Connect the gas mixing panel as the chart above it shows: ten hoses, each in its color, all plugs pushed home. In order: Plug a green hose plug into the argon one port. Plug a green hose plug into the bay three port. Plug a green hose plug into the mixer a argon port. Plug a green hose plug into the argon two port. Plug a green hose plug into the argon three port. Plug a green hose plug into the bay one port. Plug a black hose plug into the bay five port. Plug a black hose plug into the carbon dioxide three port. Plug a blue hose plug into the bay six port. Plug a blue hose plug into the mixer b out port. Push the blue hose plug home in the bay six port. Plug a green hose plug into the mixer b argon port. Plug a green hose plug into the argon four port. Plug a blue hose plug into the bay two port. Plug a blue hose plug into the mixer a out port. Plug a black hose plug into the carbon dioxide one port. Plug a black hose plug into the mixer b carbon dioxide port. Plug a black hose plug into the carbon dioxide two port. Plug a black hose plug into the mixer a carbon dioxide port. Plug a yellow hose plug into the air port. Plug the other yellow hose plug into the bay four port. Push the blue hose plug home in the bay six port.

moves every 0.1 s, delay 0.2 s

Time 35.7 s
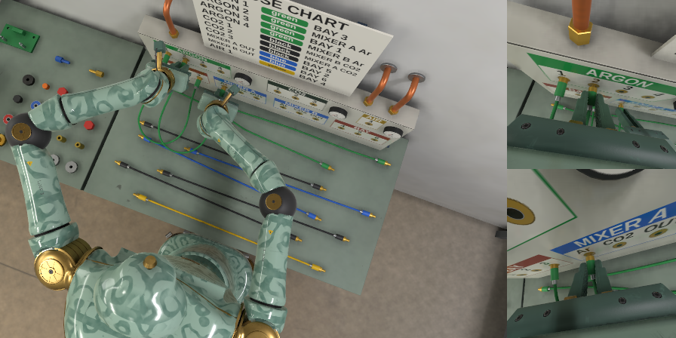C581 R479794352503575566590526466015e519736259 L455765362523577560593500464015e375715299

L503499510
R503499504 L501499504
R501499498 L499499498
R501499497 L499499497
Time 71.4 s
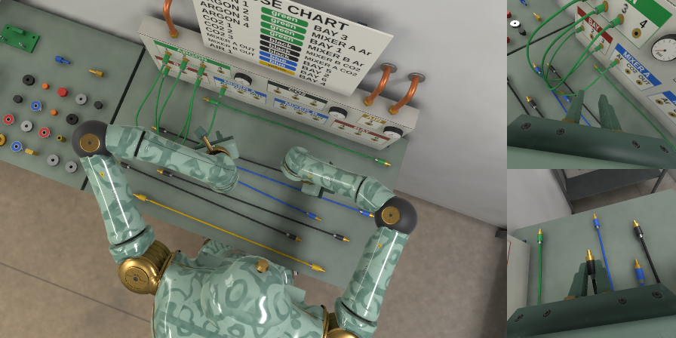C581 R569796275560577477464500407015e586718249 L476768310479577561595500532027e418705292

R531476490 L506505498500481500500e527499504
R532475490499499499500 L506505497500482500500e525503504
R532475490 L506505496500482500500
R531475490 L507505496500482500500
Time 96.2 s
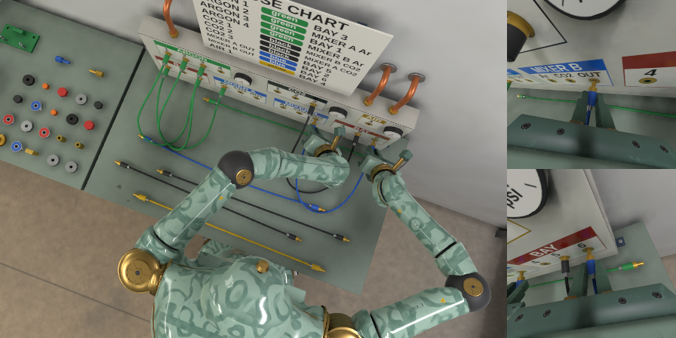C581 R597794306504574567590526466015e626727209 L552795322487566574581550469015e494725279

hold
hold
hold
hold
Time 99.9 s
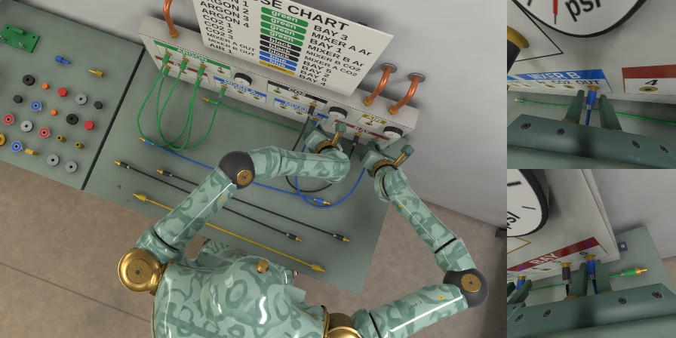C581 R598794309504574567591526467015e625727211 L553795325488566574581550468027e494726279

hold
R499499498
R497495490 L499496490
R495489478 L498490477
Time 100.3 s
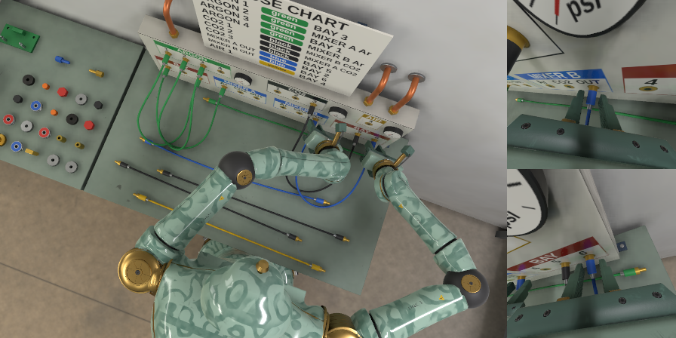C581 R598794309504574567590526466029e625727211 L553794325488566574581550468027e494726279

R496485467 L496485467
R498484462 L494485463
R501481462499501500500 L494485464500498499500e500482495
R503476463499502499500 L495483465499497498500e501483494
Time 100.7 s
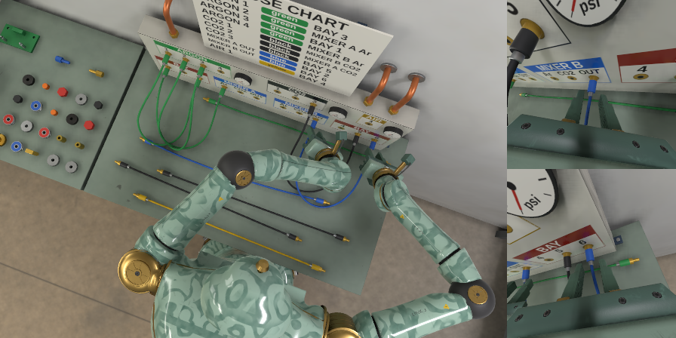C581 R597790300504574568591526466029e628725204 L553791316488566574581550468027e494720278

R505467469499504498500 L495480471499496496500e498482496
R507458476498506497500 L497477479499494494500
R508452481497508497500e498480482 L497475485498492493500
R509449484498508496500e496477487 L498474487497491492500
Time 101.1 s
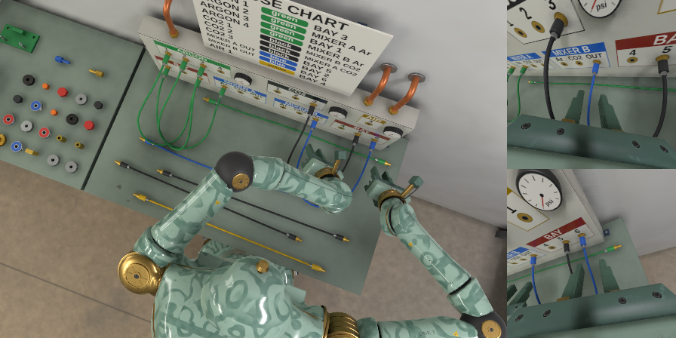C581 R598779285507574567590525464029e631723188 L550784302488567573583547471027e493712276

R509452484498508496500 L497476488498491492500
R509455485497509496500 L496477489499490493500
R508462488497510497500 L494479493499489493500
R505472492498510497500 L490483497499489493500
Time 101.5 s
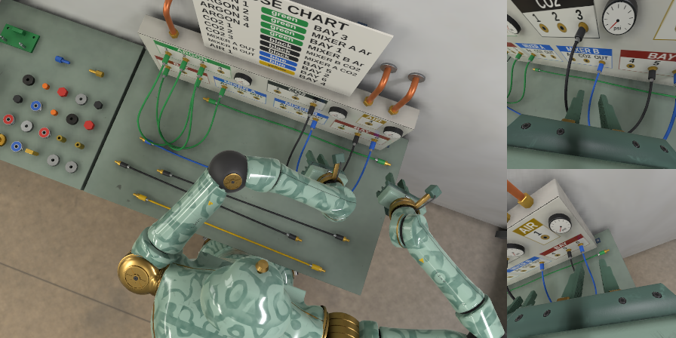C581 R602758277518575564586519453029e630716181 L549773296487571569591536480027e491705275

R504485497498511498500 L485487503500487494500
R503496501499512498500 L481490508501485495500
R501508504499512499500 L478495512501484496500
R500517506499512499500 L474498516502483497500e488502511
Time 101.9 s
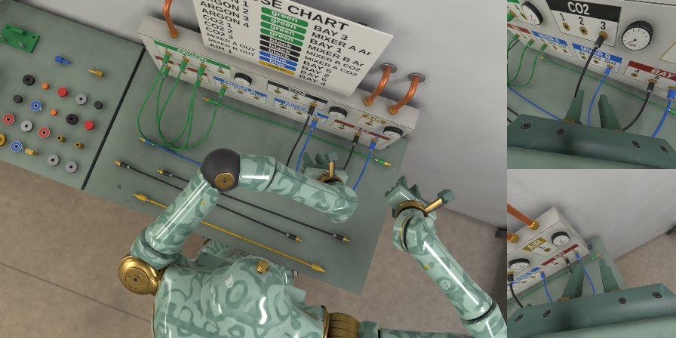C581 R604746273530576557579514440029e628709182 L545765295483573566597526497027e487700275

R501522507499513499500 L470500518502483497500e485502513
R503523507500513500500 L468500519502483497500
R500523507500513500500 L469500518502482497500
R496524508499513500500 L475500516502482497500
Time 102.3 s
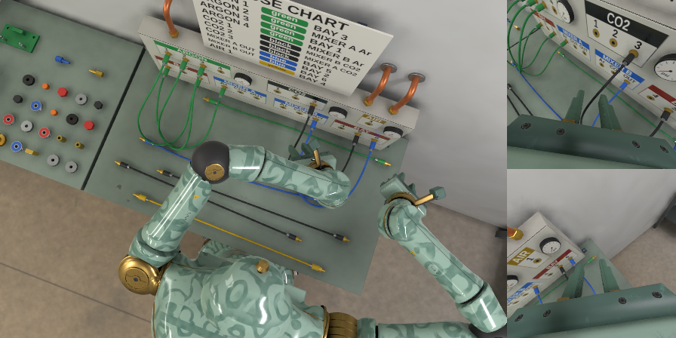C581 R605753276542576549566512426029e625705191 L534764301471573562596520522027e481699280

R495524510499513499500 L476500517502482497500
R496524509500512499500 L474500517502483497500
R497524508500512500500 L472500517502483497500
R498524507500513500500 L473500517502482497500
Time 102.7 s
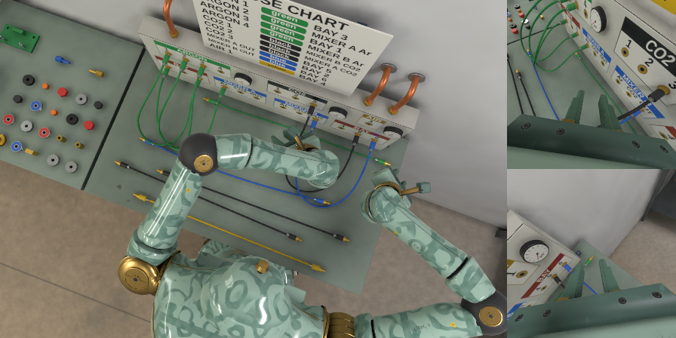C581 R605763280551577539549511414029e622704205 L522764310459573554587514547027e475699283

R498524507500513500500 L473500517502482497500
R498524508499513500500 L473500516502482497500e484506510
R498524508499512500500 L473500516502483497500
R498523508500512500500 L473501517502483497500
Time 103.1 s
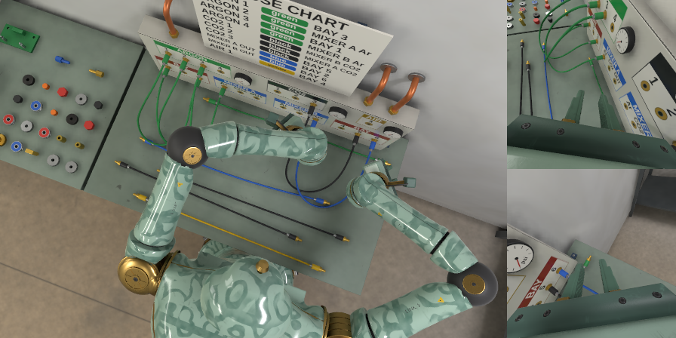C581 R604774283558576528531510406029e617707218 L510765318449574544571508569027e469700287

R498523507500513499500 L474500517502482498500
R498524507500513499500 L475500516502483497500
R501525510500510500500 L478500513502486497500
R504526514500507500500 L483500510501489498500
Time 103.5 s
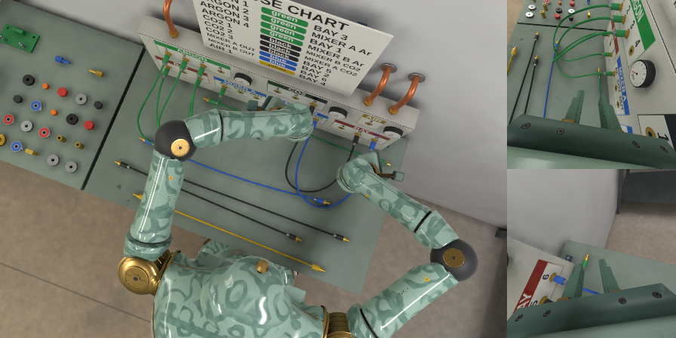C581 R603785287563576514512509401029e611713229 L498765325442575531550503586027e462702291

R508526516500504500500 L491500505501494500500
R512526518 L496499502501498500500
R509520514
R504510507 L500499499500500500500
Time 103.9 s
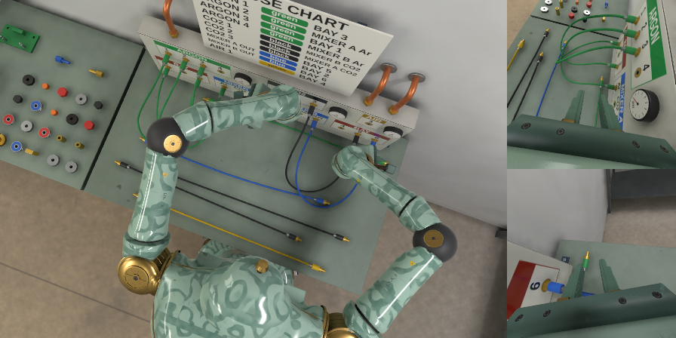C581 R605797293565576506499508400029e606722237 L491765330440577522535500594027e458704292

R501503502
R500501500500500500503
R500501500500500500500
hold
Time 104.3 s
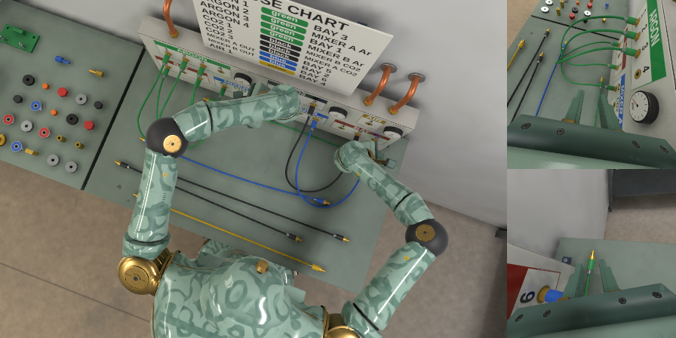C581 R607802297564576506499509400028e605727239 L491765330440577522535500594027e457703292

hold
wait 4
L500500501
hold
hold
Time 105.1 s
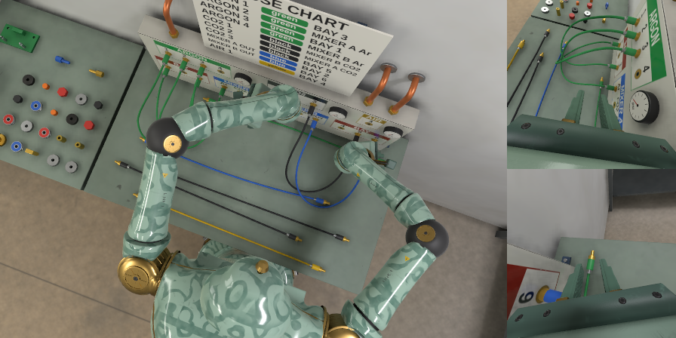C581 R607803297564576507499509400031e605727239 L491765330440577522535500594027e458703293

R507510505 L500500500
R513519508
R512522508
R508522507
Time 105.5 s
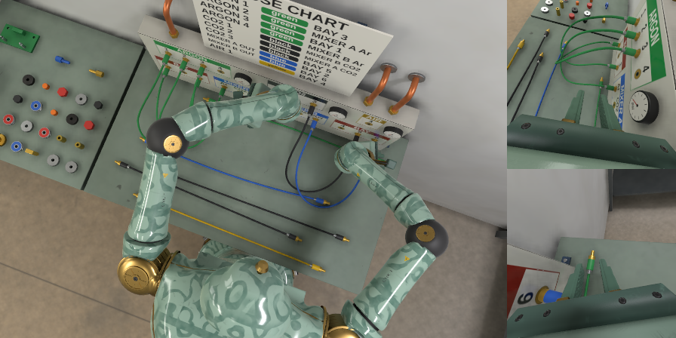C581 R608804297564576507500509400028e605728239 L490765330440577523535500594027e458704293

R506520505497501499500
R505517503
R505515503
R505514502495502498472
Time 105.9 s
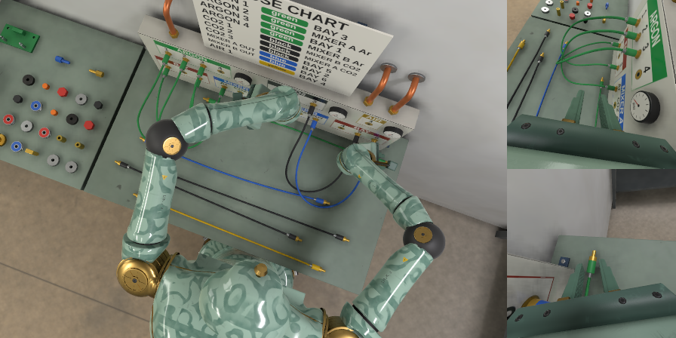C581 R610809298563577510501513401028e606732238 L490765329440577523535500594027e458704293

hold
hold
hold
hold
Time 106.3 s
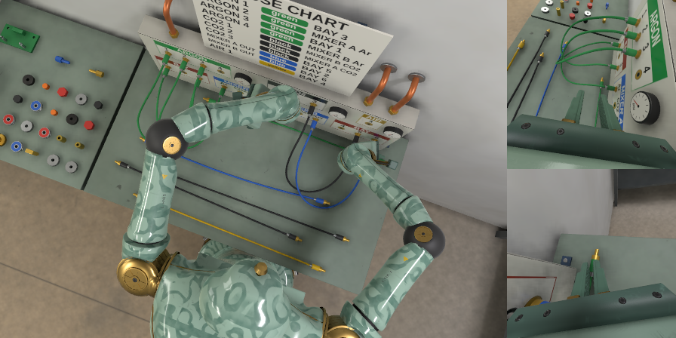C581 R610809300563577511501513401001e606733239 L490765330440577522535500594027e458704293

hold
hold
hold
R504512496497500497528
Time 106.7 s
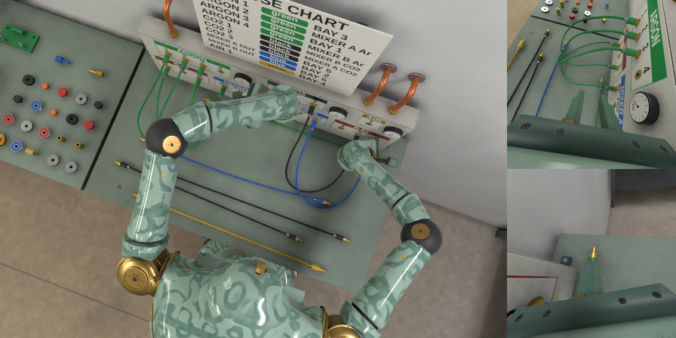C581 R610810300563578508499511401000e605733239 L490765330440577523535500594027e458704293

hold
hold
hold
R504509502495501497504
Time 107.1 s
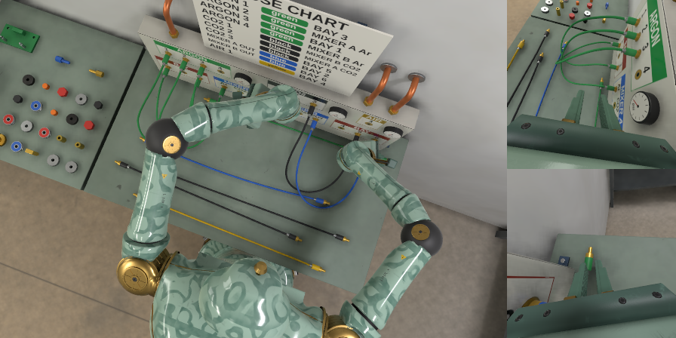C581 R610810298563578508499511401024e605733239 L490765330440577523535500594027e458704293

R501497500
R497484497495502497504
R494478497
R492478498498502498500
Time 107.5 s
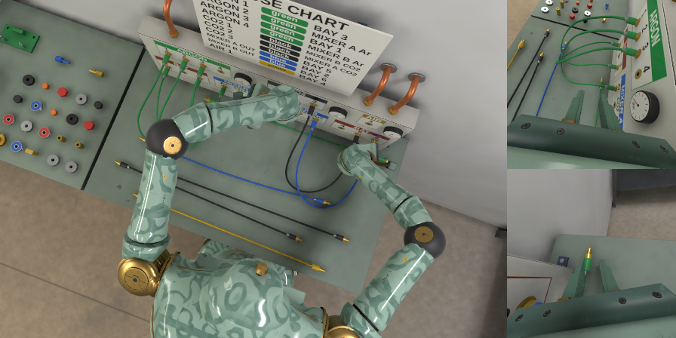C581 R610809298563577510501512401028e606732238 L491765330440576523535500594027e458704293

R494486498499501499500
R497495500
hold
hold
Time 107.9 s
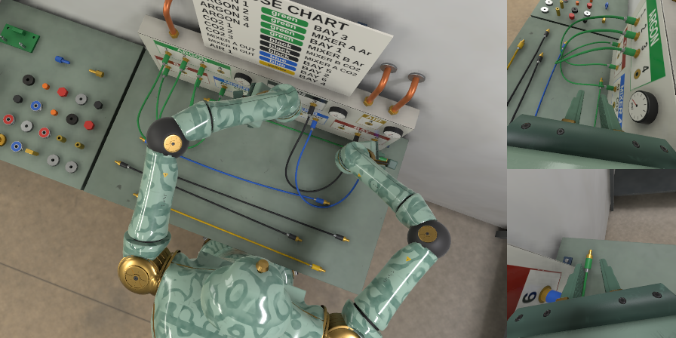C581 R607801297564576508501510400031e605726238 L490765330440577522535500594027e458703293

hold
hold
R502500497501501507497
R504500495503502514496
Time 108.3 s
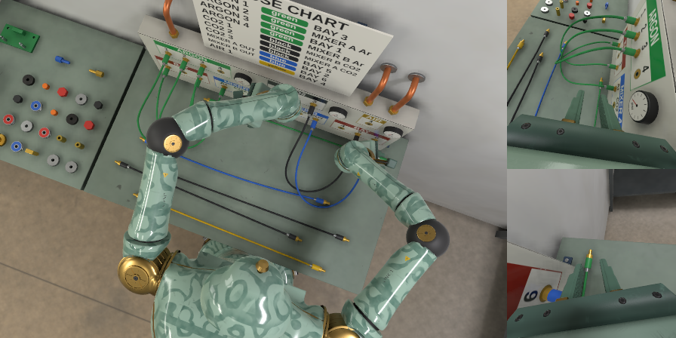C581 R607802297564576507500509400031e605726239 L491765331440577522535500594027e458704293

R506500493504503516500
R505499494503503516500
R505499495503502516500
R505499496504502516500
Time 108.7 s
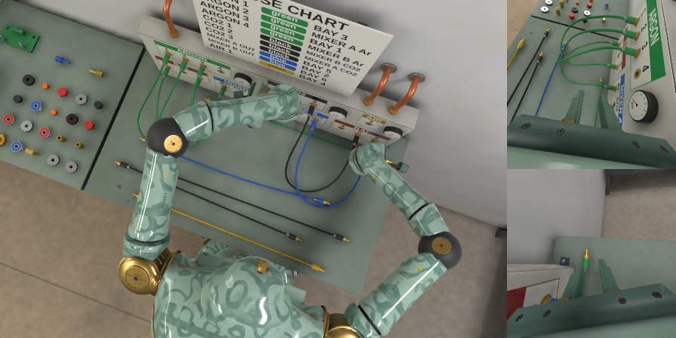C581 R609802295549587508495513401027e612727232 L491765330440576522535500594027e458704293

R504500496504503517500
R504501498504503517497
R503502500503502516500
R503502502503502516500
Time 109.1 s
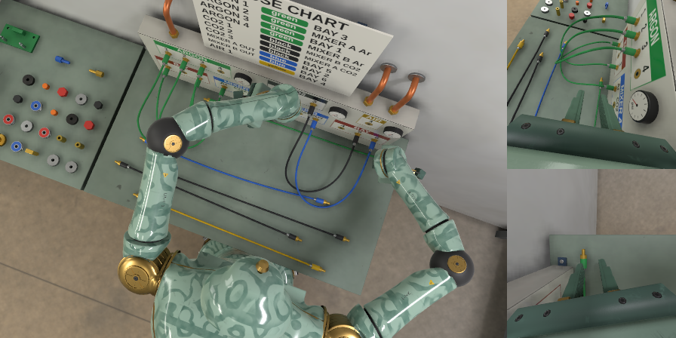C581 R611801294526596512487516402027e619730222 L491765330440577522535500594027e458704293

R503503503504502516500
R503504504504503516500
R503504505504503516500
R503503506504502516500
